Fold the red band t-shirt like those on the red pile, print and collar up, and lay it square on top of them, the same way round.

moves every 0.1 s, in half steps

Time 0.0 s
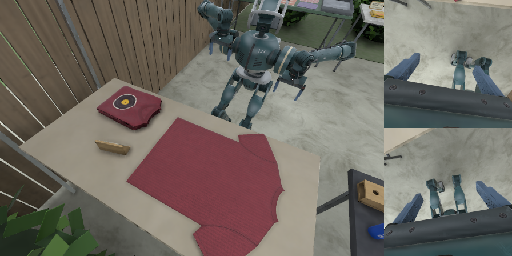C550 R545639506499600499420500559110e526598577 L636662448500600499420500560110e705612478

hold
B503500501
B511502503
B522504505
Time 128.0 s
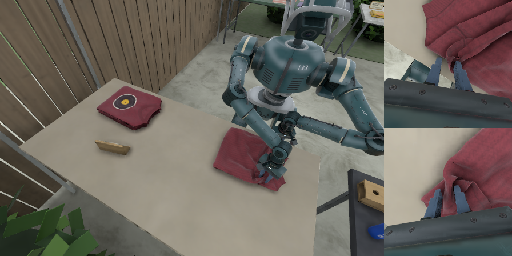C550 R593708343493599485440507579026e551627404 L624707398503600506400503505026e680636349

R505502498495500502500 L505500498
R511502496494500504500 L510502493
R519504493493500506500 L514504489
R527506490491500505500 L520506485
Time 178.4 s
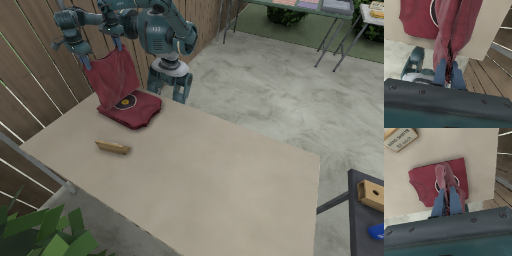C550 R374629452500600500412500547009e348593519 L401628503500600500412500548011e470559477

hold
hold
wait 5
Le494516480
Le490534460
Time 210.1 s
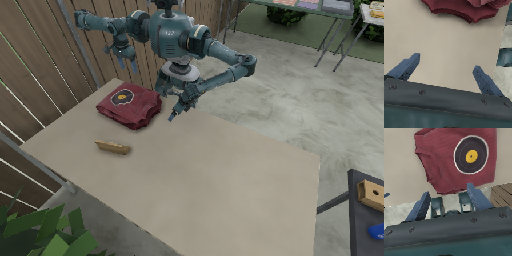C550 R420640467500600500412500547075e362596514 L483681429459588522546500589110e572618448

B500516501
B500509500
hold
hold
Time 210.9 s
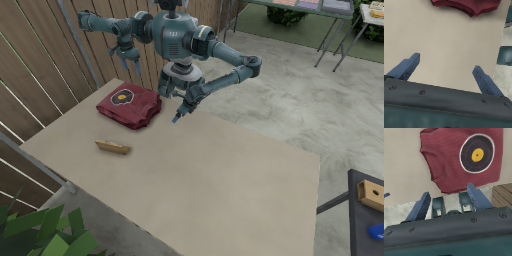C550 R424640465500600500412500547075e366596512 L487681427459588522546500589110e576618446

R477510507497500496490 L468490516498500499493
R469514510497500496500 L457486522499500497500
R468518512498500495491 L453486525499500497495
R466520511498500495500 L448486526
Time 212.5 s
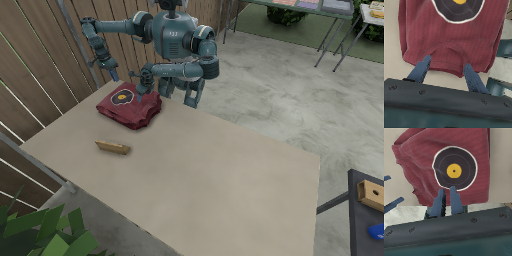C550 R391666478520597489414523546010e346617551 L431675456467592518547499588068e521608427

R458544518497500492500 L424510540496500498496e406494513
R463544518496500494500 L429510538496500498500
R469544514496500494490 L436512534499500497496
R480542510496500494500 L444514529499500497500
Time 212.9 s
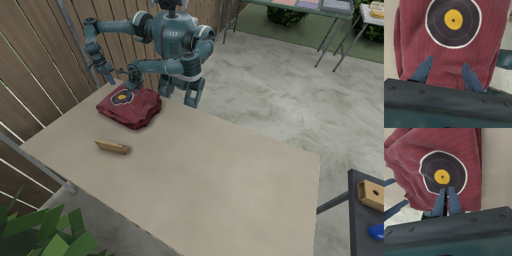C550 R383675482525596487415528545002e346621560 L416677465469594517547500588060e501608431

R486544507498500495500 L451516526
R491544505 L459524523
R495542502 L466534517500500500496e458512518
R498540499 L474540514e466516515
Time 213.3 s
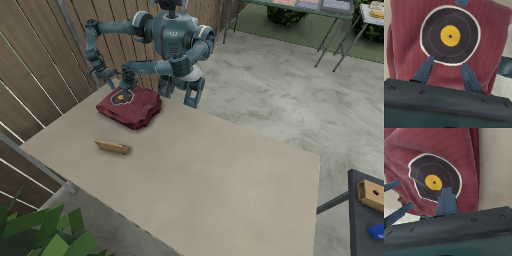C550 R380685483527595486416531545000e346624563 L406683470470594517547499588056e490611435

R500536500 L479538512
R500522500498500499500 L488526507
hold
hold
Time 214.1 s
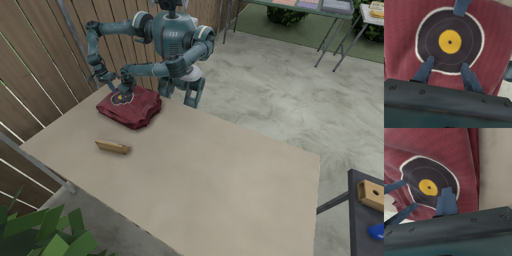C550 R380691483528595485416531544000e346626563 L403688472470594517547500588056e487615437

R500512500
R500512500
R500512500500502500500e500494496
R500512500e500494496
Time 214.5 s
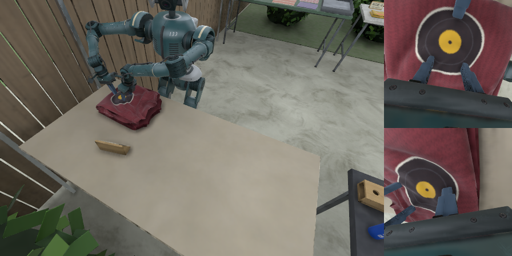C550 R380694483527595485416531545000e346626562 L403688472470594516547500588056e487615437

R500510500e500502500
R500510500
R500510500
R500512500
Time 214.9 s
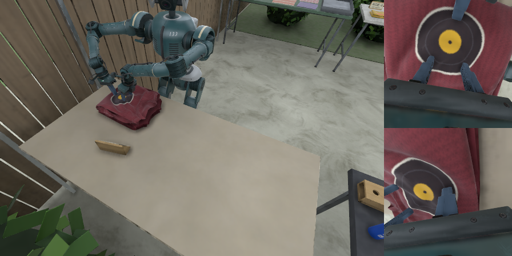C550 R380696483527595485416531545000e346627562 L403688472470594517547500588056e487615437

R500512500
R500510500
R500510500
R500512500
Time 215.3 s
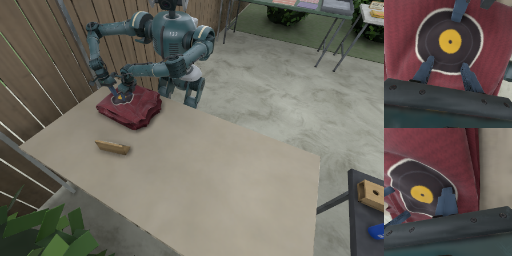C550 R380698483527595485416531545000e346627561 L403688472470594516547500588056e487615437

R500512500
R500512500
R500512500
R500512500
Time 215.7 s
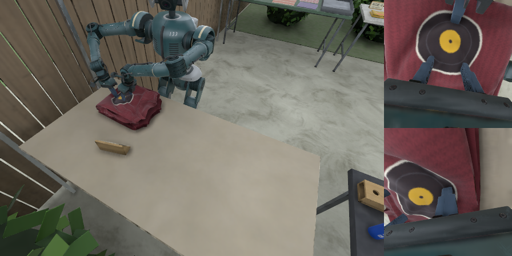C550 R380701483527595485416531545000e347628561 L403688472470594516547500588056e487615437

R500512500
R500514500
R500498500
hold
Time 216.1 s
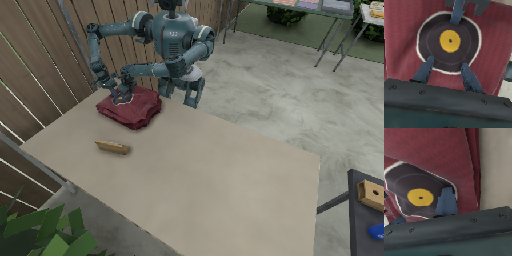C550 R380702483527595485416531545000e347629561 L403688472470594516547500588056e487615437

R500496500
hold
hold
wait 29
R500502500 L497516501
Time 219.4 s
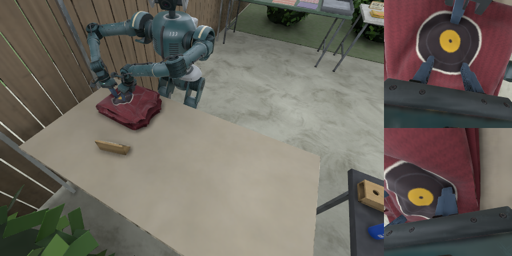C550 R380701483527595485416531545000e347629561 L403688472470594516547500588056e487615437

L497530501
R500504500 L500534500
R500502500 L504532497499500502503
L511524494
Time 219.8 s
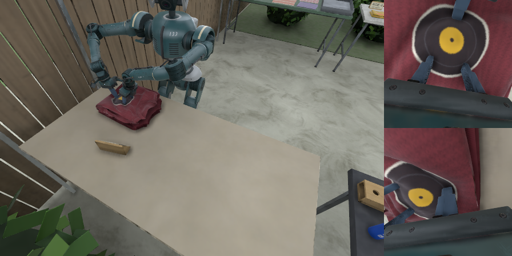C550 R380702483527595485416531545000e347629561 L403696472469594516547500588059e486619437

L519516491500500500503
L524508487
L527504484501500498506
L530502483
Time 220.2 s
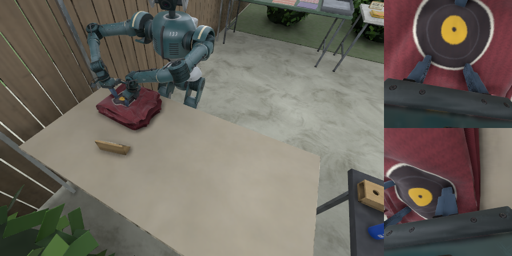C550 R380702483527595485416531545000e347629561 L408697469470594517547500588067e490620435

L532502484500500500508e526490488
L530502483
L529502485498500499507
L531502486
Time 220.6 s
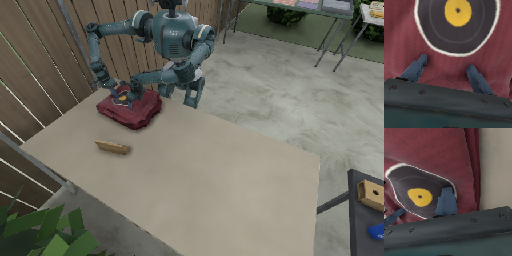C550 R380702483527595485416531545000e347628560 L415697465469594516547500588082e496618432

L530498483500500500508
L530500483
L530500483501500498507
L529500485
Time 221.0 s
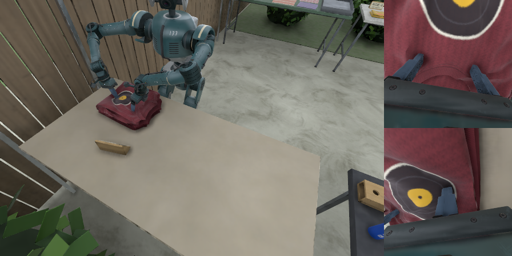C550 R380702483527595485416531545000e347628560 L421697462470594516547500588097e503617429

L531500486500500500507
L531502486
L530504483500500500506e527490495
L530504483e529492496
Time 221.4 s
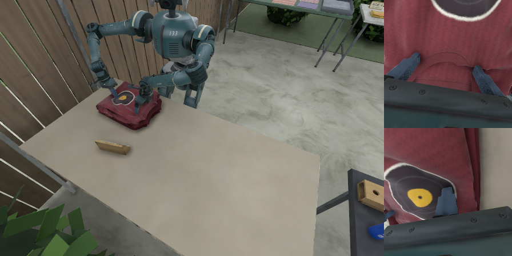C550 R380702483527595485416531545000e347628560 L428697458469594516547500588110e510616428

L529504485
L529506485
L530504483
L532508484
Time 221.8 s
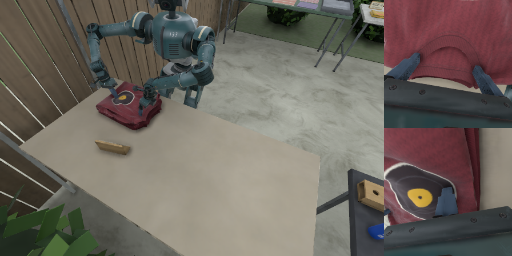C550 R380702483527595485416531545000e347629561 L434698455469594516547500588110e517616427

L531508486
L529506485
L530506483
L530504483
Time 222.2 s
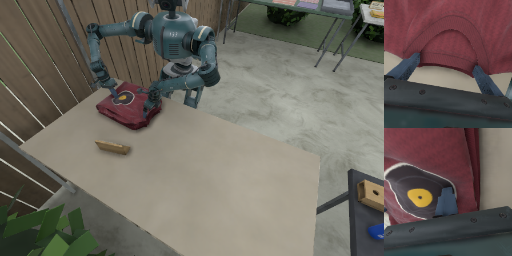C550 R380702483527595485416531545000e347629561 L442700451469594516547500588110e524617426

L529502485
L529500485e530492501
L530498483e532490502
L530488483
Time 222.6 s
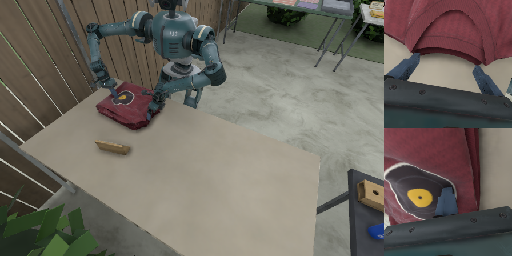C550 R380702483527595485416531545000e347628561 L448700447469594516547500588110e531616427

L532478484
L533460482
L535446481
L536436479
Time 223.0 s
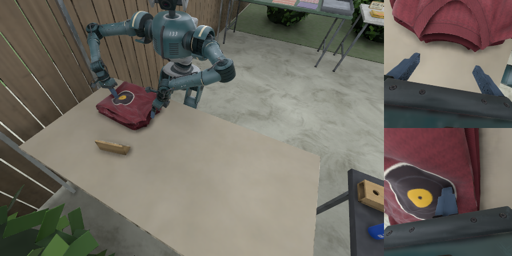C550 R380702483527595485416531545000e347629561 L455692444469594516547501588110e541613429

L535436481
L523460489
hold
L498500499
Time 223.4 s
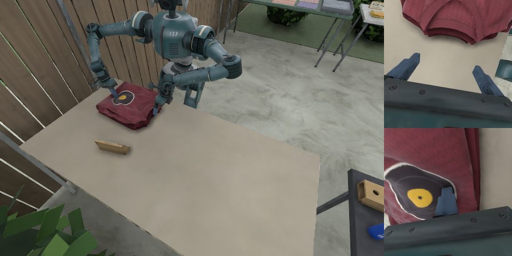C550 R380702483527595485416531545000e347629561 L460682441469594516547501588110e549609431

hold
hold
hold
R500486500501500503510 L500500500502500501500
R500468500502500505500
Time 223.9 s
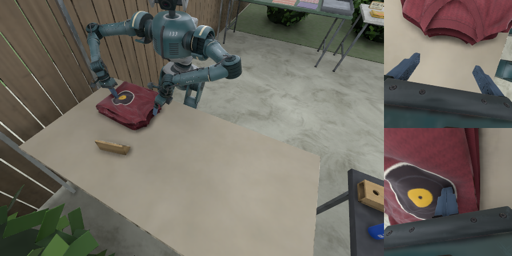C550 R380702483527595486416531545000e347628561 L460683441470594516547500588110e549610431

R503456499504500506500 L503500499501500503500
R505450498504500506507 L503500499501500503500
R507446499505500509500 L503498499503500504500
R509442500505500509509 L501498498503500504500
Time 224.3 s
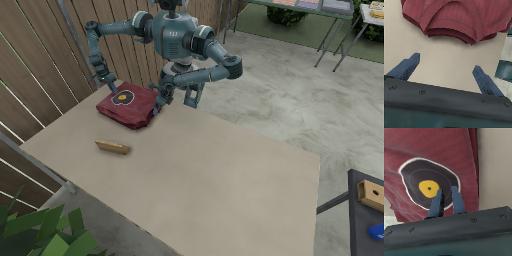C550 R381690483521597488415524546017e346625560 L460682441468593517547500588110e550610431

R512438497505498509500 L501498498503500504500
R515436496505498509510 L500498500503500504500
R520432496505500509500 L503500499503500504500
R525432498505500509511 L503500499501500503500e512496503
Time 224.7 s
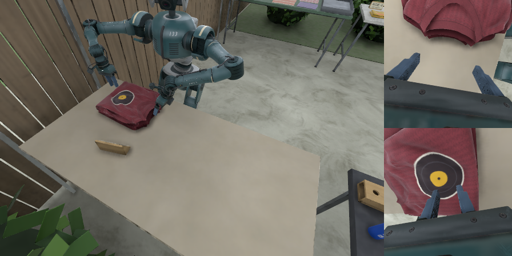C550 R384677482516598491413518546036e346621555 L460682441466592519547499588110e552611432

R529434498507500510500e503468464 L503498499502500505500e509494504
R532434497507500510511e506464459 Le510500502
R537436497505500509500e506468459 L503500499503500504500
R541440497506500507509e510466454 L503500499503500504500
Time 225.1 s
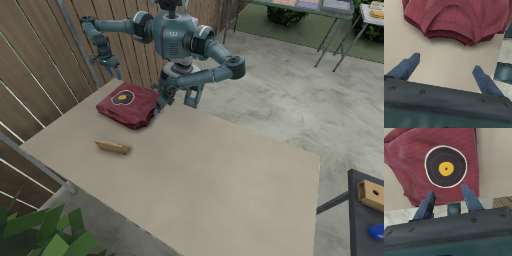C550 R391662481508600495412510547055e347614547 L461682441463591520547500588110e554611433

R541444497506500507500 L503498499
R539448496503500508507 L503498499501500503500
R538452498504500506500 L503498499503500504500
R538458498504500506505 L503500499503500504500
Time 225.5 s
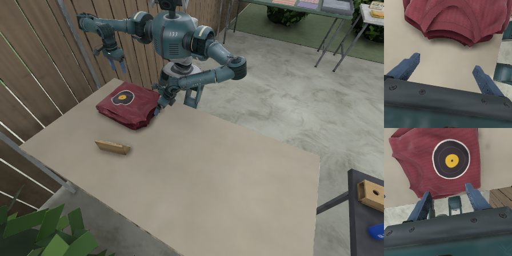C550 R401649481502600498412503548070e350606537 L462682440460589522547499588110e556612433

R534464498502500505500 L501500498501500503500
R529472498503498504500 L500500500501500503500
R516484499
hold
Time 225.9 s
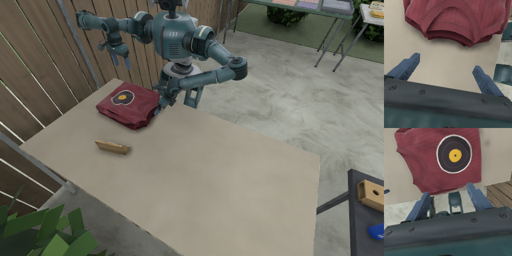C550 R407643480499600500412499547075e353602530 L462682440459588523547499588110e557613434

hold
hold
L506488501
R500500500 L514476502
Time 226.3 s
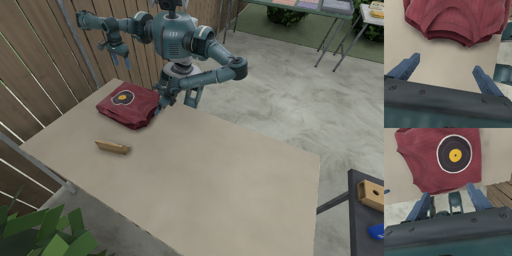C550 R407643480500600500412500547075e353602530 L462681440459588523548499588110e557613434

L521466503
L522462504
L524456505
L529452505
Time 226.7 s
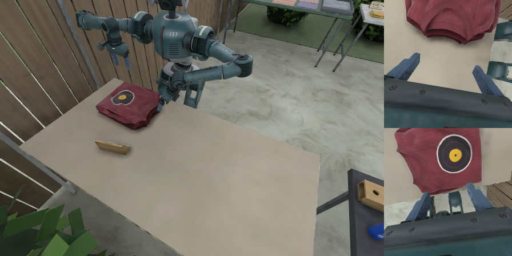C550 R407643480500600500412500547075e353602530 L467672441459588523547500588110e564611437

L531450505e536486523
L531448505e531484523
L529450505
L527452504
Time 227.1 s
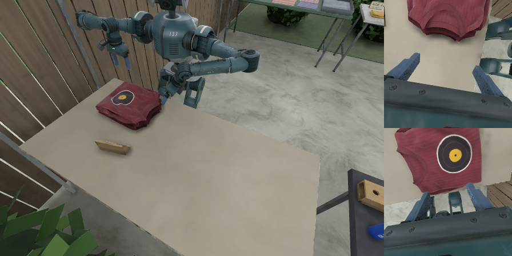C550 R407643480500600500412500547075e353602530 L474661442459588522547500588110e571608443

L527454504500500500500
L524460505
L521466503
L514472502
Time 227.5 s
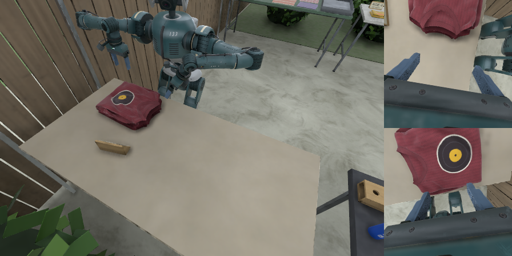C550 R407643480500600500412500547075e353602530 L480652443459588522547500588110e576608447

L508484502
hold
hold
hold
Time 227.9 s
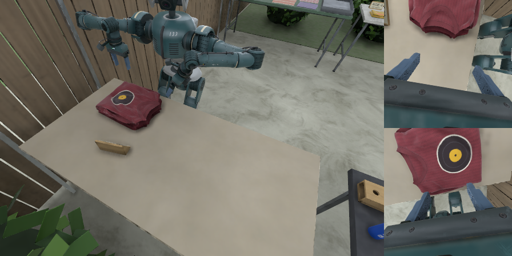C550 R407643480500600500412500547075e353602530 L481650443459588522547500588110e576608447

hold
hold
hold
hold
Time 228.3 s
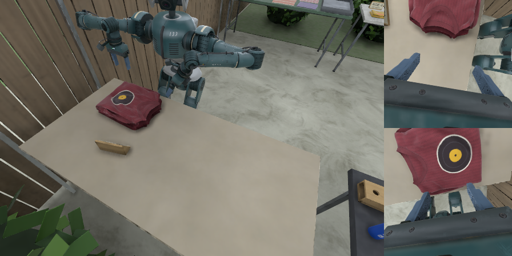C550 R407643480500600500412500547075e353602530 L481650443459588522547500588110e576608447

hold
hold
hold
hold
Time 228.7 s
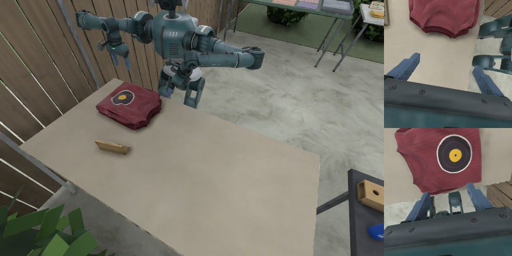C550 R407643480500600500412500547075e353602530 L481650443459588522547500588110e576608447

done
